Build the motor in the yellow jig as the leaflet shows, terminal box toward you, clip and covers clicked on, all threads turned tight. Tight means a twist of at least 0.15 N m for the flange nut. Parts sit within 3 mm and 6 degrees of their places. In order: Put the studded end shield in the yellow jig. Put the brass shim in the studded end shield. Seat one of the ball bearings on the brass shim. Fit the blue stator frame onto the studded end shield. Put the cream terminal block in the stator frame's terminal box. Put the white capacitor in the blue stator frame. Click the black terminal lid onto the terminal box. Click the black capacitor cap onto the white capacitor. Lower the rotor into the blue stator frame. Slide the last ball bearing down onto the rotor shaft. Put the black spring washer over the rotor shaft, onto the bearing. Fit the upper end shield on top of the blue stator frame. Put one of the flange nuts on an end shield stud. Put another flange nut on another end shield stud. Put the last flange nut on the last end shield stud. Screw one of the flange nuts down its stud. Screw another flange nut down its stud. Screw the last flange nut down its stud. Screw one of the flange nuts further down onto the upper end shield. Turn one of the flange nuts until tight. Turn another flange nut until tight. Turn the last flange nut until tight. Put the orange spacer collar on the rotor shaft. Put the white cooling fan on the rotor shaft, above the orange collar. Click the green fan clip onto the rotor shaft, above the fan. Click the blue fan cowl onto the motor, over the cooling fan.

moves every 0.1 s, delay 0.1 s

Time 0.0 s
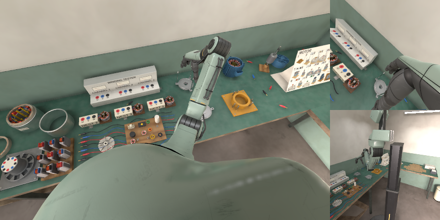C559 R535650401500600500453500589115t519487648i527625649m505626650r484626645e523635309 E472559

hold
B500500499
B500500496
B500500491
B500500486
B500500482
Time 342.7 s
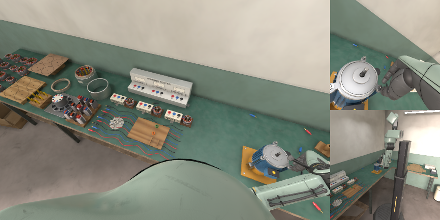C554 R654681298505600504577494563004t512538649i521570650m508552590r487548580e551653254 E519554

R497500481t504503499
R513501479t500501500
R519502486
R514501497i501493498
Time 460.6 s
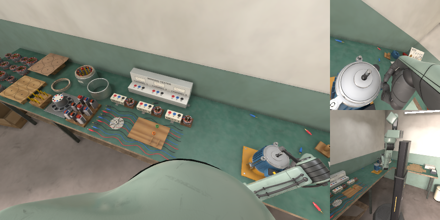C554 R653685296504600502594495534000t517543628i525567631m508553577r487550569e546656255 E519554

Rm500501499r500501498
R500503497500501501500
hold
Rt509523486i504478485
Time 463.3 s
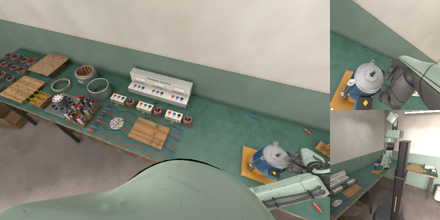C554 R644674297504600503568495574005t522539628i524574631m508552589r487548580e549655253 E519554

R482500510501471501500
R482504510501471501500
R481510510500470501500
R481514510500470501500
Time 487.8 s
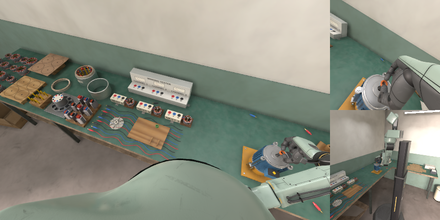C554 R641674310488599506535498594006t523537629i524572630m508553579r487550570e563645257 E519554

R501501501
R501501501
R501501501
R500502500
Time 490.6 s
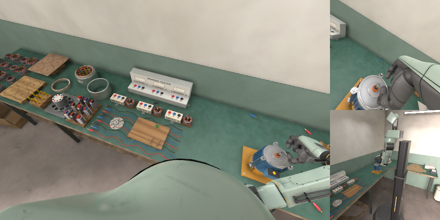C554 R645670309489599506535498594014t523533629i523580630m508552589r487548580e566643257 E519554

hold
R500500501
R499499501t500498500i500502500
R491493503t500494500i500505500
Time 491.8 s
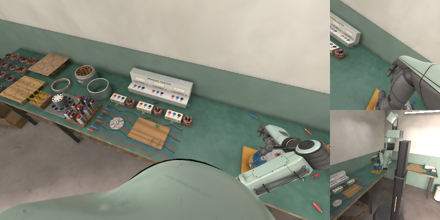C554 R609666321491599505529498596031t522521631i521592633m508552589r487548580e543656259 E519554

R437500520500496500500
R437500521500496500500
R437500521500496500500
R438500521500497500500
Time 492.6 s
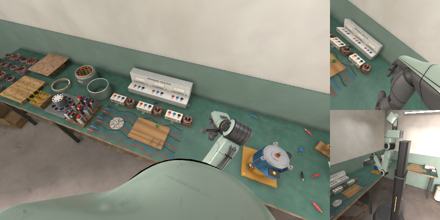C554 R554667339494600503519498598031t522521631i521592633m508552589r487548580e514664256 E519554

R443500519501497500500
R445500518501497500500
R446501518500497500500
R446502518500496500500
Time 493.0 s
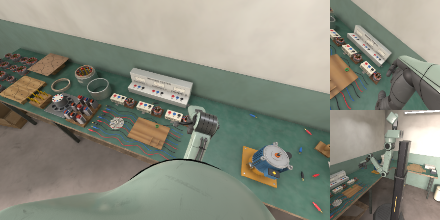C554 R529667348495600503515498599031t522521631i521592633m508552589r487548580e508665254 E519554

R446506518501497500500
R445512518501497500500
R444521519501497500500
R445527519501497500500
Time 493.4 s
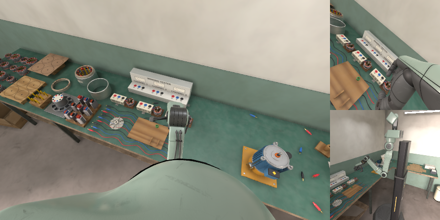C554 R504669355496600503510498599031t522521631i521592633m508552589r487548580e504665255 E519554

R445530518500496500500
R446531518500497500500
R446531519501497500500
R446531519501497500500
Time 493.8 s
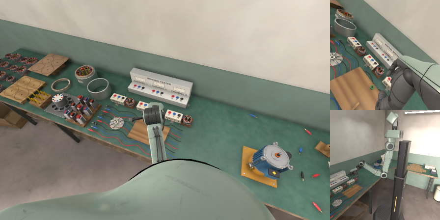C554 R480682364497600502506498600031t522521631i521592633m508552589r487548580e501665257 E519554

R445531518501497500500
R446531518501497500500
R446531519501497500500
R446531519501497500500
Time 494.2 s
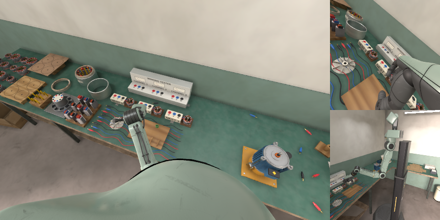C554 R456695371499600503501497600031t522521631i521592633m508552589r487548580e494663264 E519554

R447531518501497500500
R449529518501497500500
R453526517
R457525515500498501500
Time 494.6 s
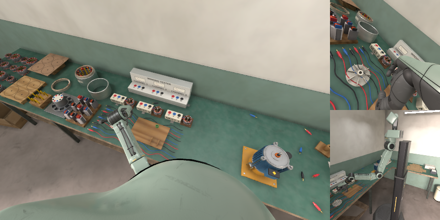C554 R433709379500600503497497600031t522521631i521592633m508552589r487548580e484659275 E519554

R466524512500498501500
R478522509501498500500
R490515505
R497507502
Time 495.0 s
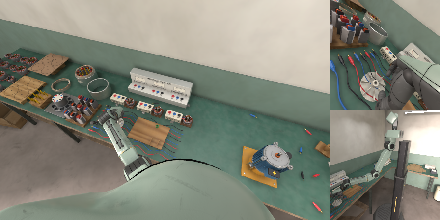C554 R417719384501600503494497600031t522521631i521592633m508552589r487548580e474652283 E519554

hold
R502500501
hold
hold
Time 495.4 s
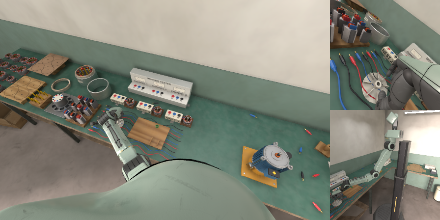C554 R416721385500600504493496600031t522521631i521592633m508552589r487548580e473652284 E519554

hold
R501500501
hold
hold
R499502500
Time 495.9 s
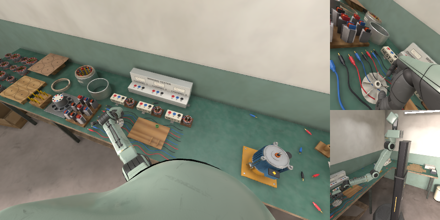C554 R416721385500600504494496600031t522521631i521592633m508552589r487548580e473652285 E519554

R494510500
R490518500
R492519500
R497516500
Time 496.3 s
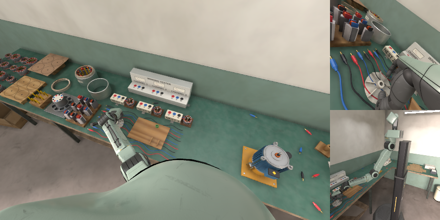C554 R414725385500600503493497600031t522521631i521592633m508552589r487548580e471650286 E519554

R501509500
R501502500500500501500
hold
hold
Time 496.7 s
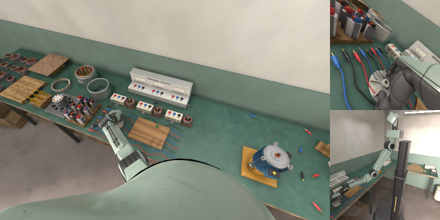C554 R413730385500600503494497600031t521521631i521592633m508552589r487548580e470649288 E519554

R500501500t500502497i500498497
Rt501505497i501495497
R500501500
Ri501496499
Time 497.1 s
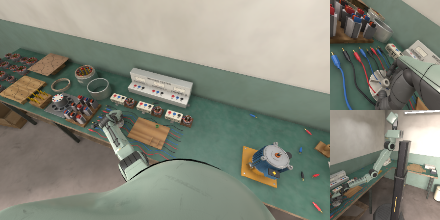C554 R414730385500600503494497600028t522523629i522590631m508552589r487548580e470649287 E519554

Ri501495500
Rt500502500i501495500
Rt500504500i500495500
Rt500504500i500495500
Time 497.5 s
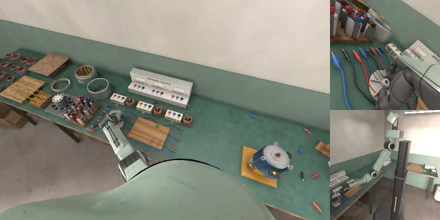C554 R413730385499600503494497600022t522526628i523584630m508552589r487548580e470649288 E519554

Rt500504500i500495500
Rt500503500i501495500
Rt500503500i501495500
Rt500504500i501495500
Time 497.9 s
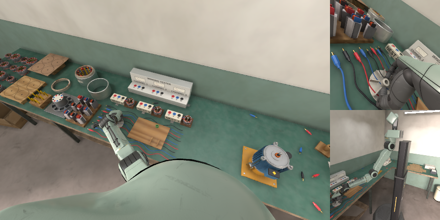C554 R413730385499600503494496600016t522530629i523579631m508552589r487548580e470649288 E519554

Rt500505500i501494500
Rt500505500i501494500
Rt500505499i500499499
Rt500505499
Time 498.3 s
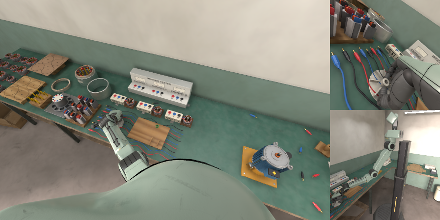C554 R413730385499600504494496600012t522532630i524575632m508552589r487548580e470649288 E519554

Rt500506499
hold
Rt500505499i500498499
Ri500498499
hold
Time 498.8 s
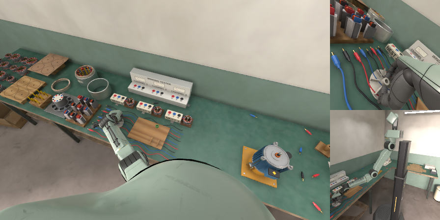C554 R413730385499600503494497600011t522535630i523578632m508552589r487548580e470649288 E519554

Ri500498499
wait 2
R501500500500500499500i500498499
Rt500499499
Rt501502498i501496498m500500499r500500499
Rt501504498i501493497m500500497r500500497
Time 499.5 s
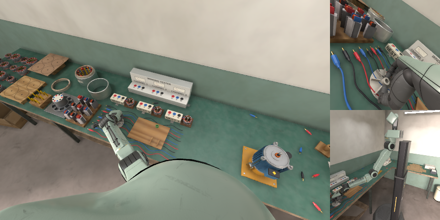C554 R414730385500600503494497600011t522535629i523579631m508552589r487548580e470649288 E519554

Rt501506498i501493497m500500496r500500496
Rm500500496
Rm500500496r500500496
Rm500500496
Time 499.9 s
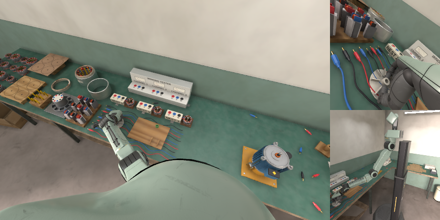C554 R414730385500600503494497600010t522535629i523577630m508552585r487548576e470649288 E519554

Rm500500496r500500497
Rm500500496r500501497
R500499499
Rm500500497r500501497
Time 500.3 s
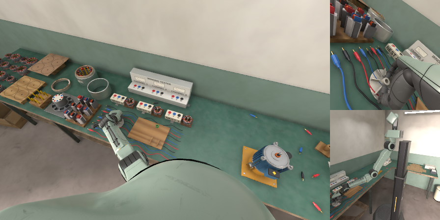C554 R414730385500600503494497600010t522535629i523577630m508552579r487549571e470649288 E519554

hold
Rm500501498r500501498
hold
Rm500502499r499502499
R500498500
R500495500
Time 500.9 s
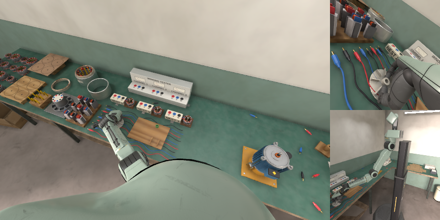C554 R414730385500600503493497600011t522535629i523577630m508553576r487550568e470649287 E519554

R500491500
R500487500
R500489499
R500495499
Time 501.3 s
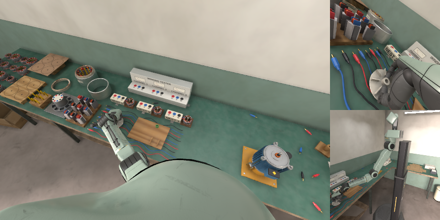C554 R413726385500600504493496600011t522535629i523577630m508554576r486551568e470650286 E519554

hold
hold
R506487498
R513475496500501500500
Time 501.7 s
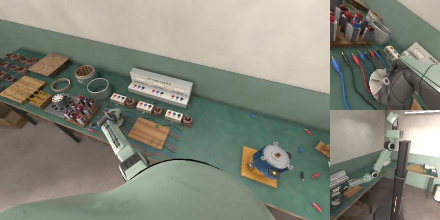C554 R413725385500600503494497600011t522535629i523577630m508554576r486551568e471650286 E519554

R525472492
R536476488500502500500
R541477486500503500500
R546475485499503500500
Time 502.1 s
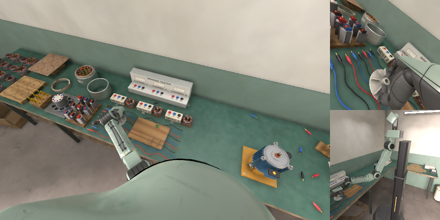C554 R424714382500600504495496600011t522535629i523577630m508554576r486551568e479656279 E519554

R549472484499503500500
R553471483
R555470482499503499500
R556469482499503499500
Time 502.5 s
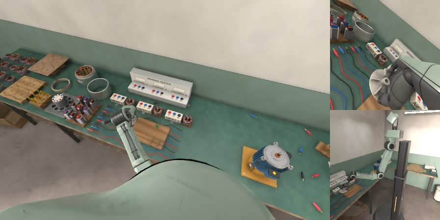C554 R445702375500600504499496600011t522535629i523577630m508554576r486551568e490662268 E519554

R555469482500503499500
R555470482499503499500
R555470482499503499500
R556469482499504499500
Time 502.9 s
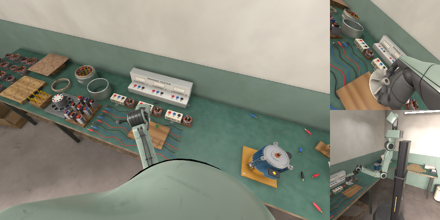C554 R469689366500600504504496600011t522535629i523577630m508554576r486551568e498664258 E519554

R556469482499504499500
R556470482499503500500
R557473482499503500500
R558479482500503499500
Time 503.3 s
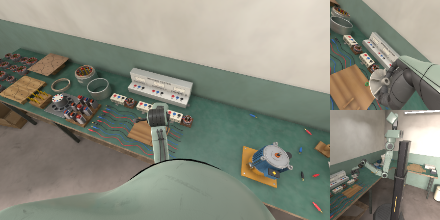C554 R493675358500600504509496600011t522535629i523577630m508554576r486551568e503665254 E519554

R559486482500503499500
R557493482499503499500
R556498482499504499500
R555500482499504499500
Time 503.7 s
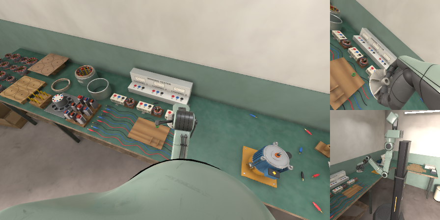C554 R518668350500600504513496599011t522535629i523577630m508554576r486551568e505665251 E519554

R555501482499503499500
R556500483500503499500
R556500482500503499500
R558500481499504499500
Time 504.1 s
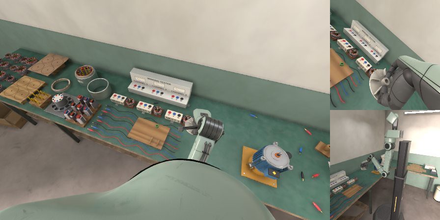C554 R542668342500600504517496598011t522535629i523577630m508554576r486551568e508665251 E519554

R560500481499504499500
R562500481500504499500
R563500480500504499500
R563500480499503499500
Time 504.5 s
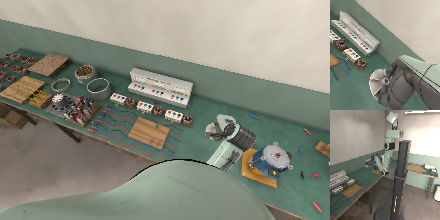C554 R568668334500600504523496597011t522535629i523577630m508554576r486551568e516664254 E519554

R562500480499503499500
R562500480499504499500
R562499480500504499500
R562499480500504499500
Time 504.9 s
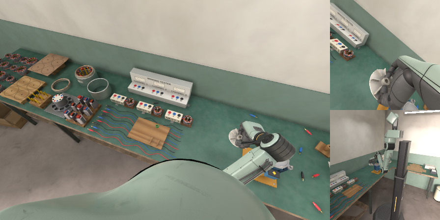C554 R596669325501600503527497596011t522535629i523577630m508554576r486551568e530661258 E519554

R562500480500504499500
R562500480500504499500
R562499480499503499500
R555501483499503499500
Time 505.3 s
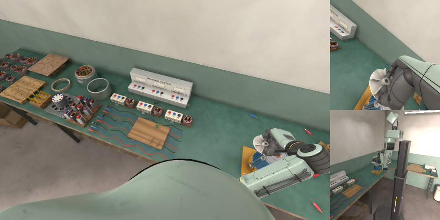C554 R623669316501600504533496594011t522535629i523577630m508554576r486551568e547655258 E519554

R539506488500503499500
R521510494
R508506498
hold
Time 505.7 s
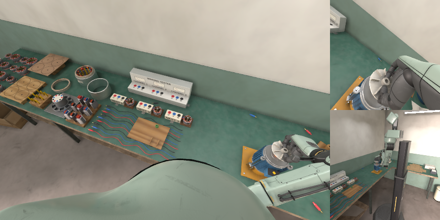C554 R641671310500600503536497593011t522535629i523577630m508554576r486551568e558648257 E519554

hold
hold
hold
R500504500
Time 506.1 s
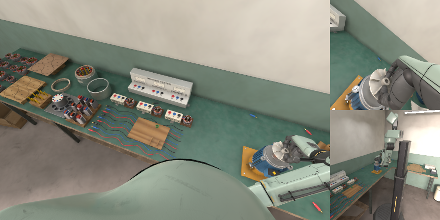C554 R642671309501600503536497593011t522535629i523577630m508554576r486551568e558649257 E519554

R500508500499500500500
R500510500
R500509500
R500511500
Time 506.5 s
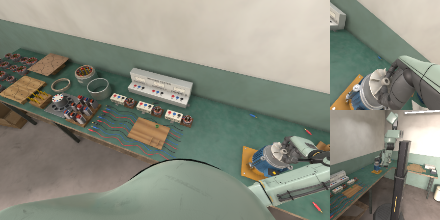C554 R642674309501600502536498593011t522535629i523577630m508554576r486551568e558649257 E519554

R500513500
R499515500
R500513500
R500508500
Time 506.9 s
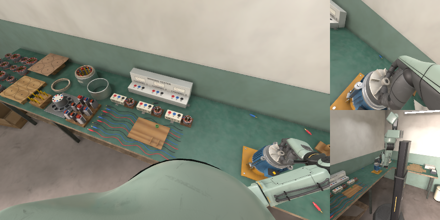C554 R642680309501600502536498593011t522535629i523577630m508554576r486551568e556650257 E519554

hold
hold
Rr500500499
R500499501t500501499i500499499m500499503r500499502
Rt499492503i499507501m500498509r501497507
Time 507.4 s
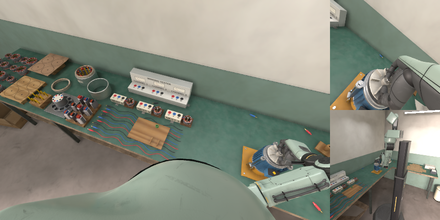C554 R642682309501600502536498593011t522535629i523577630m508554576r486551568e556650257 E519554

Rt499488503i498513502m500500509r501499509
Rt499487503i498514502m500500507r500499507
R500500500t499489501i498512501m499500506r500499506
Rt500493499
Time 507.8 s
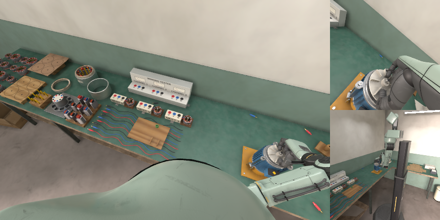C554 R642682310501600502536497593029t521523631i522590632m508553586r486549577e556650257 E519554

hold
Ri500501500m500500501
R500499500i500498500
R500494500t500501500
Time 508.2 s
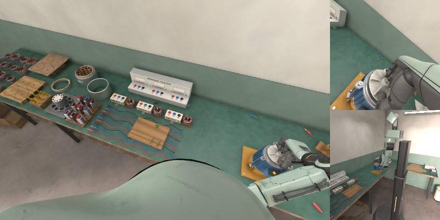C554 R642682310501600502536498593036t521518630i521594632m507553590r487548580e556650257 E519554

R500487500t500502500i500497500
R502482499t500503500
R504480498
R506482498
